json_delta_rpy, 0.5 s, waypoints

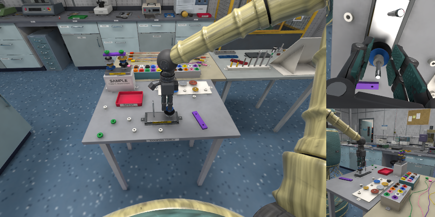R 657 -196 107, 1 0 -100, 97 -24 1, 35. Camera 130 -24 595, 70 -20 -68, -28 -96 0

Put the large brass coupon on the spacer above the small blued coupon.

{"arm": {"position": {"x": 10.1, "y": -5.6, "z": 62.6}, "rotation": {"roll": -0.1, "pitch": -0.4, "yaw": 0.1}, "grip": 0.60}}
